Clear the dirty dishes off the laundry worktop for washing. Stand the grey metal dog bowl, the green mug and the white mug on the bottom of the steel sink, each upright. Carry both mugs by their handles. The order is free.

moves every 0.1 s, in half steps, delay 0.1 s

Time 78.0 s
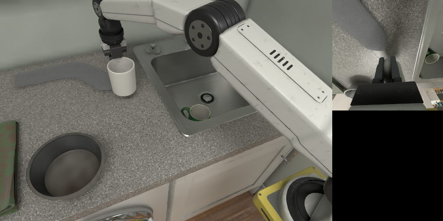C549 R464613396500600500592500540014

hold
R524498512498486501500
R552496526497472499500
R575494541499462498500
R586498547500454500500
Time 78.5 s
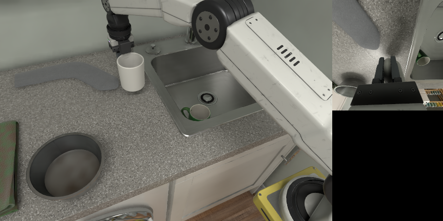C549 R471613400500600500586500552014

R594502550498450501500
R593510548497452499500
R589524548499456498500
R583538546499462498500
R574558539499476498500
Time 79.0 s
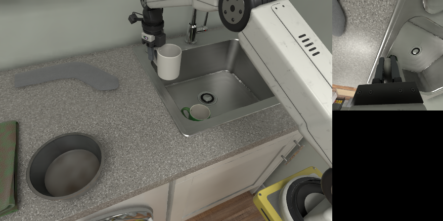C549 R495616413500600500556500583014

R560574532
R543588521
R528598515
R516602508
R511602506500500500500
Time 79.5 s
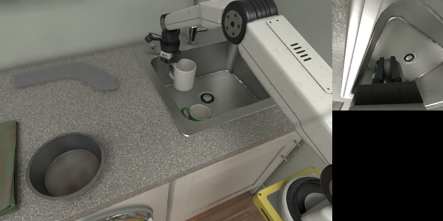C549 R508639420500600500550500586014

R508596503
R507588501
R505574502
R503560501
R502542499
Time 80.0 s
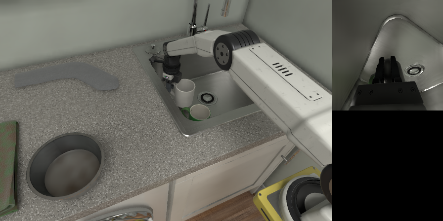C549 R509663421499600500550500586014

R502528499
R500512500
hold
hold
R500502500500500500520
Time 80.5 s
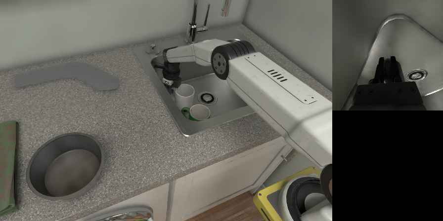C549 R510668421500600500550500586014

hold
hold
hold
R500488500
R500466500
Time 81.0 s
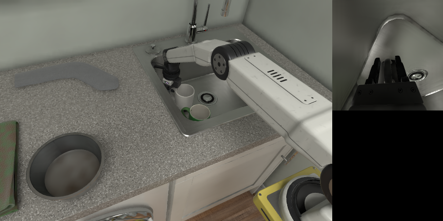C549 R510668421500600500550500586034

R500436500
R500412500
R500396500502512499507
R500388500501530497500
R498386496503548497500
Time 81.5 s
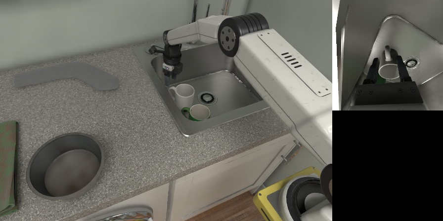C549 R510647421500600501556499583041

R494388491505558496500
R481402475504562494500
R463426450501564493500
R445452429501566493500
R436472416501566493500
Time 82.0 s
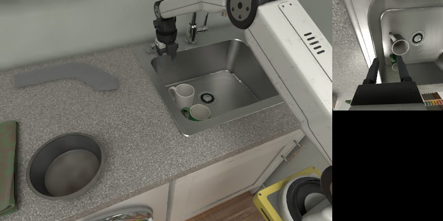C549 R504622413506600502591493542041

R431484411501566493500
R431488411501564493500
R431490411500564494500
R431488409500566494500
R431488409497566493500
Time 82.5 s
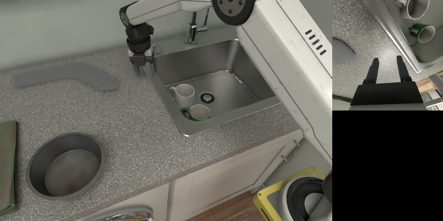C549 R488618392512599499599488490041

R431488409497566493500
R431490409498566494500
R431490409496564495500
R429488410494564496500
R428490408494566496500
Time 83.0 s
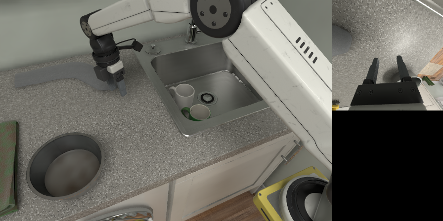C549 R467615365514598487571480432041

R428492408494566496500
R431494409492564497500
R436498418493558499500
R446504431495550498500
R459506448496538500500
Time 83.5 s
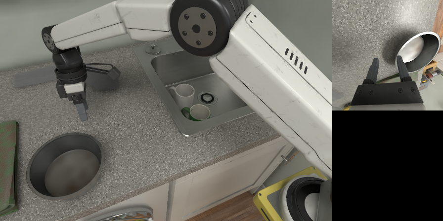C549 R449613342506597475523474406041

R472508464498526501500
R485508478498516501500
R494504491
hold
R500500500500500500500
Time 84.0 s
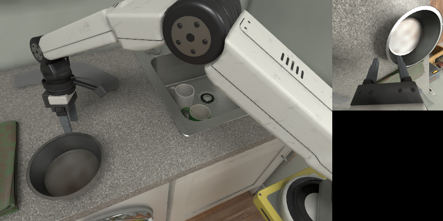C549 R444615335502596472506472404041

hold
R501512497
R501534491
R501550487
R502554484
R501548487500500500486
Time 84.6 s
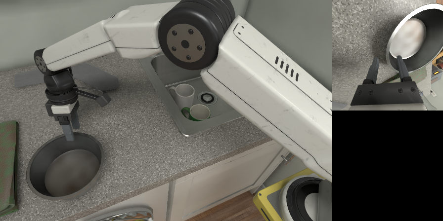C549 R444621334502596472506472404041

R502538488
R500524494
R501512497
hold
hold
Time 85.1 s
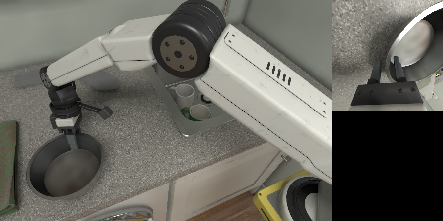C549 R444630331502596472506472404027

R498498501500500500473
hold
R500500500
hold
hold
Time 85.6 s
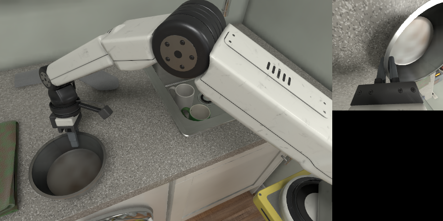C549 R444629331502596472506472404007

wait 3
R500478500498500501500
R500454500496500500500
R499438498491500499500
R499440498491500499500
R500462500493500499500
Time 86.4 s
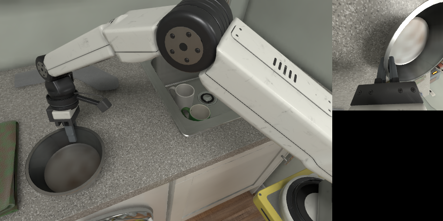C549 R444622331502595469506469405007

hold
hold
hold
R525498514500490500500
R553498530500480500500
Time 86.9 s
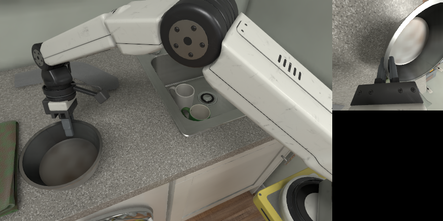C549 R445617331503594466507466406007

R576500544498472501500
R588500553498466501500
R594500557500464500500
R597500558499464498500
R597500558499464498500
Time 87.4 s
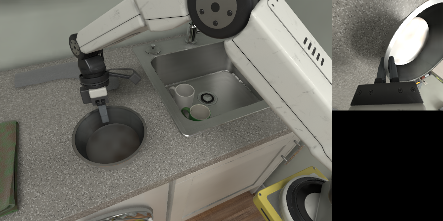C549 R466617344512594468533466412007

R597500558499464498500
R595500558500464500500
R595500558500464500500
R595500558499462498500
R595500558499462498500
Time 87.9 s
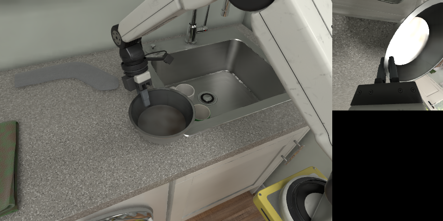C549 R492617359522594474561466428007

R595500558499464498500
R595500558499464498500
R594500557499464498500
R594500557500464500500
R595500558500464500500
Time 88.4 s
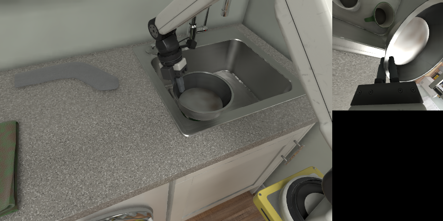C549 R518618375529594483581466453007

R593504559499464498500
R593510559499464498500
R592516557499464498500
R590524556500464500500
R587534555502464499500
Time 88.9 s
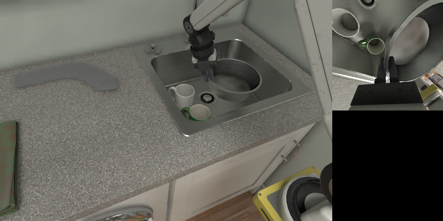C549 R543620391533594493592466483007

R581548551502464499500
R573562548499464498500
R560578540499464498500
R545592531502462499500
R531600522502462499500
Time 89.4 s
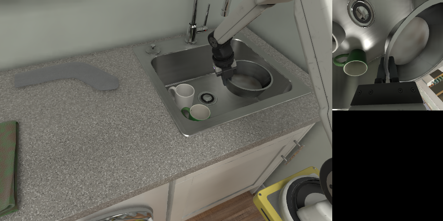C549 R561634402534594503593466511007

R523602519502466499500
R517600515500472500500
R513592512500480500500
R510578509
R506564504502498499500
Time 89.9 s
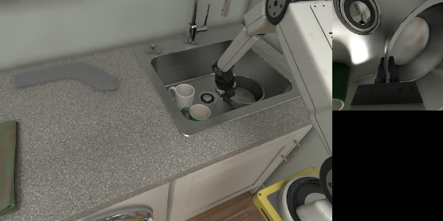C549 R568663407531594513586466538007

R503546501
R500530500
R498514501
hold
hold
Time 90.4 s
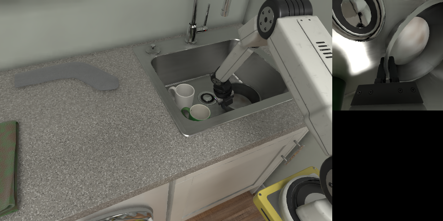C549 R568672408531594514586466538007

hold
R500502500500500500523
hold
hold
hold
R497490499
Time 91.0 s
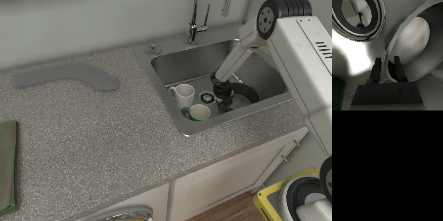C549 R568672408531594514586466538030

R491470495
R484446492
R477424490
R479408491500500500538
R489398494
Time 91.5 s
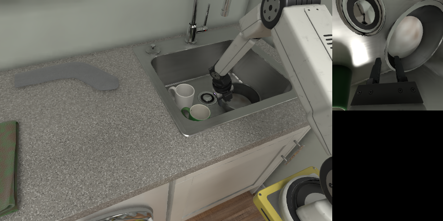C549 R565661406531594514586466538030

R496396491
R500398483
R503402471
R505410459
R505426459
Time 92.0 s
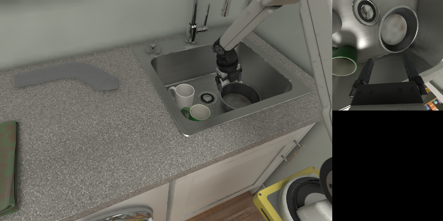C549 R564634402531594514586466538068

R503446464
R503466475
hold
hold
R500500500
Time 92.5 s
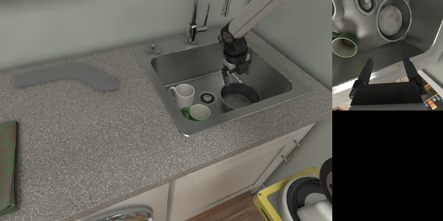C549 R565621394531594514586466538068

hold
hold
hold
hold
hold
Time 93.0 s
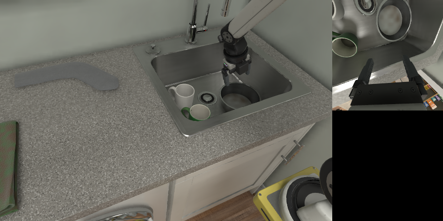C549 R565621394531594514586466538068

hold
hold
hold
hold
hold
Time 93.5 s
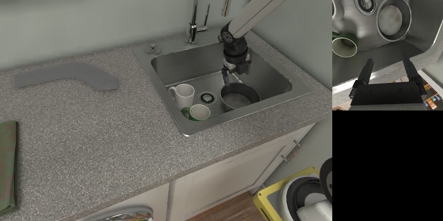C549 R565621394531594514586466538068

done
